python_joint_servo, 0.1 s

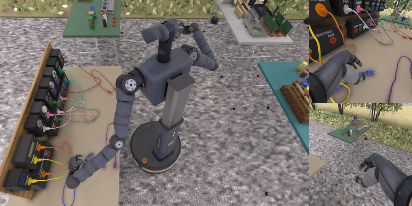R joints -19 51 46 128 74 -80 41, 408 -396 1117, 18 50 -85, 94 -34 0, 13, tips 15 27 124, 16 67 126, 6 43 74, -10 40 66, -22 39 60. L joints -39 30 81 48 93 -98 -59, 23 620 843, 25 -60 -76, -92 -38 0, 14, tips 15 -26 124, 15 -67 125, 6 -43 74, -10 -40 66, -21 -39 60. Torso joints 782. Base. Camera -515 529 2057, 43 -37 -82, -59 -80 6
right.servo_j([-0.336, 0.887, 0.807, 2.240, 1.288, -1.395, 0.717])
right.gripper.move(0.013)
right.move_thumb(0.015, 0.027, 0.124)
right.move_index(0.016, 0.067, 0.126)
right.move_middle(0.006, 0.043, 0.074)
right.move_ring(-0.010, 0.040, 0.066)
right.move_little(-0.022, 0.039, 0.060)
left.servo_j([-0.678, 0.529, 1.422, 0.843, 1.620, -1.705, -1.021])
left.gripper.move(0.014)
left.move_thumb(0.015, -0.026, 0.124)
left.move_index(0.015, -0.067, 0.125)
left.move_middle(0.006, -0.043, 0.074)
left.move_ring(-0.010, -0.040, 0.066)
left.move_little(-0.021, -0.039, 0.060)
torso.move(0.782)
base.move(0.000, 0.000, 0.000)

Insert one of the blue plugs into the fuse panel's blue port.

right.servo_j([-0.336, 0.887, 0.808, 2.240, 1.287, -1.396, 0.717])
right.move_index(0.016, 0.067, 0.125)
right.move_little(-0.021, 0.039, 0.060)
left.servo_j([-0.663, 0.527, 1.406, 0.814, 1.604, -1.689, -1.055])
